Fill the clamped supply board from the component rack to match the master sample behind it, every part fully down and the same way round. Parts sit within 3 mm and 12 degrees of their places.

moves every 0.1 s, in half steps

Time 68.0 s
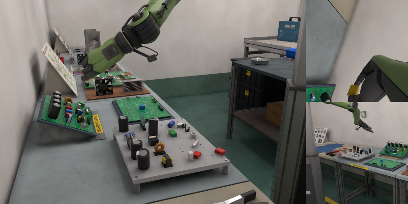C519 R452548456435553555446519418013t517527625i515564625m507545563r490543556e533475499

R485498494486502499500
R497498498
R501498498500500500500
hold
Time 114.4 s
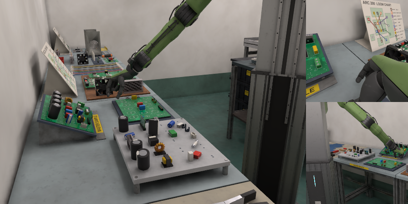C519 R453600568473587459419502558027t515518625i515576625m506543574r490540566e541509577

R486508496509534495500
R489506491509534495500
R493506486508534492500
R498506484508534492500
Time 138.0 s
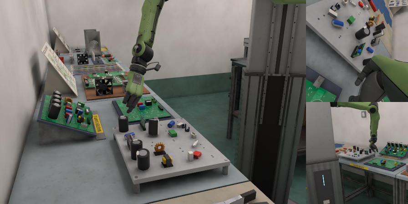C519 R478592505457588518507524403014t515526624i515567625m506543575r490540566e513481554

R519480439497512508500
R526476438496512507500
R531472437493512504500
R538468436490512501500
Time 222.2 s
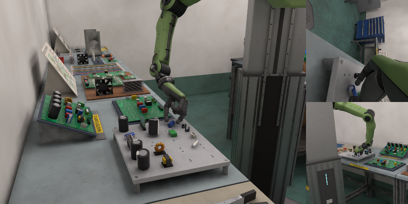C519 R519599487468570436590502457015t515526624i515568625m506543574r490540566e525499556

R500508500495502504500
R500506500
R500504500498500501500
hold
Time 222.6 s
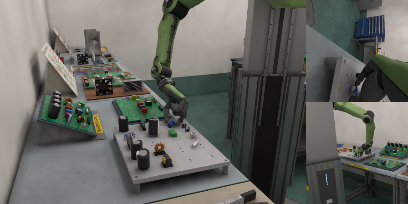C519 R519600487466568435590502456015t515526624i515568625m506543574r490540566e527501557

R500500500500500500500
R500500500
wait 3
R503500500
hold
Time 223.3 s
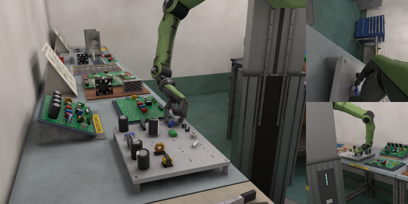C519 R519600487466568435590502456015t515526624i515568625m506543574r490540566e527501557

hold
hold
R500502500498500501500t500505500i500495500
R500504500497500502500
R500504500495500504500t500505500i500495500
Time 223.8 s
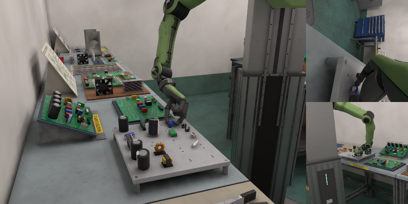C519 R519600487466567434590502456010t515529624i515565625m506543574r490540566e528502557

R499502498t500504500i500495500
Rt500504500i500495500
Rt500502500
Rt501507498i501493498m500500499
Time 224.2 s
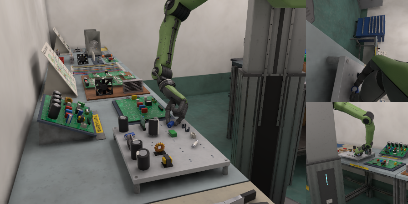C519 R519601487465565433590503456006t515531625i515561626m506543574r490540566e529503558

Rt502514495i503486494m500500497r500500497
Rt502520493i503481492
Rm500500497r500500497
Rt502520493i503482493m500500497r500500497
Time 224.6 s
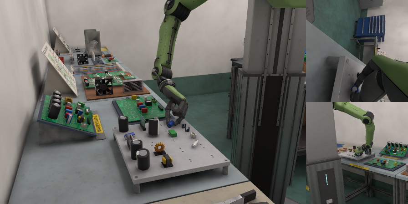C519 R519601487465565433590503456004t515533624i516560625m506544571r490540562e529503558

Rm500500497
Rm500500497r500500497
hold
Rm500500497r500501497
R500494500505498496500
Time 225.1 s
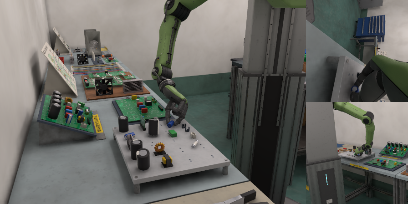C519 R519601487465565433590503456004t515533624i516560625m507544567r490541559e529503558

R499486498510498493500
R498478497518496487500m500500497r500501498
R498472497523494488500
R498472487519488499500
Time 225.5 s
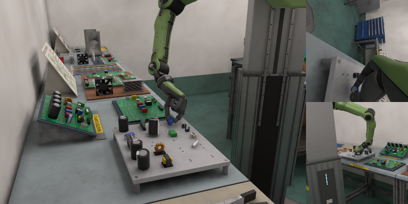C519 R519597487472575440591501458004t515533624i516560625m507544564r490542556e521495554

R498476477510482510500m500501499r500501500
R499482468504478519500
R498484467501476524500
R499488468499476526500
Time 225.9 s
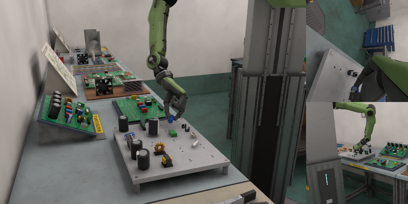C519 R518593481471574440595514472005t515533624i516560625m507545563r490543556e515487547

R500494480499486516500
hold
R500498500
R500498503500500500500
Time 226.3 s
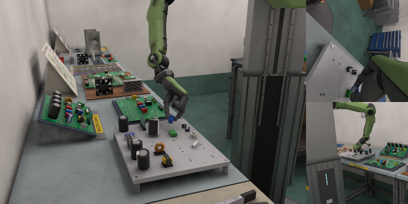C519 R518592478470572438595521478005t515533624i516560625m507545563r490543556e513486545

hold
R502500499500498503500
R502498493500496507500
R505498489499494513500
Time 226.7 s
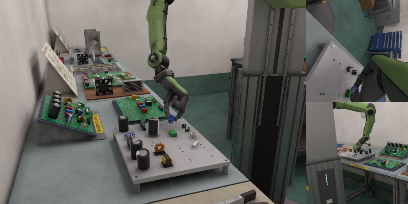C519 R518592478470572437595523480005t515533624i516560625m507545563r490543556e513486544

R507496482498490521500
R509494481500486527500
R508494484502484530500
R510496490504484532500
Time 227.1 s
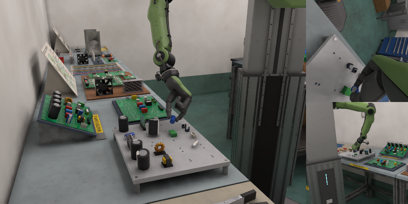C519 R519591474463566434591540488005t515533624i516560625m507545563r490543556e512485543

R506498495504486532500
R504496499504486532500
R501496504505486531500
R499496508507486530500
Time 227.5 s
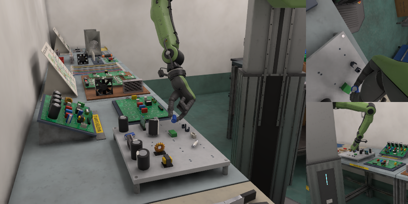C519 R520590474456558432580560499005t515533624i516560625m507545563r490543556e512485544

R497498512508488531500
R496500515509488533500
R494500519511488532500
R491500524514488532500
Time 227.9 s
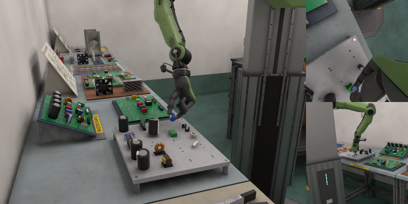C519 R518589477449552431564576510005t515533624i516560625m507545563r490543556e514486546

R486502528515488531500
R484502529517488530500
R482504533518488531500
R483504535520490530500
